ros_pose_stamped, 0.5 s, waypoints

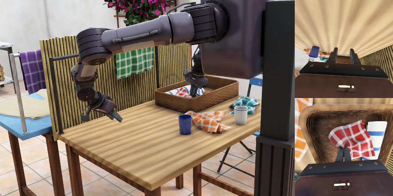R 471 -362 63, 30 -4 -95, 94 -13 30, 2. L 527 147 92, -4 -67 -74, 100 -5 -1, 39. Camera -448 1068 583, 62 -72 -29, -77 -64 -5
right_pose: {position: {x: 0.4707, y: -0.3616, z: 0.0634}, orientation: {x: 0.744, y: 0.650, z: 0.101, w: 0.114}}
right_gripper: {position: 0.0024}
left_pose: {position: {x: 0.5267, y: 0.1470, z: 0.0919}, orientation: {x: 0.676, y: 0.645, z: -0.261, w: 0.244}}
left_gripper: {position: 0.0391}

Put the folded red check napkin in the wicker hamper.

right_pose: {position: {x: 0.4434, y: -0.3578, z: 0.0424}, orientation: {x: 0.749, y: 0.654, z: 0.072, w: 0.084}}
right_gripper: {position: 0.0000}
left_pose: {position: {x: 0.5268, y: 0.1471, z: 0.0918}, orientation: {x: 0.675, y: 0.645, z: -0.261, w: 0.245}}
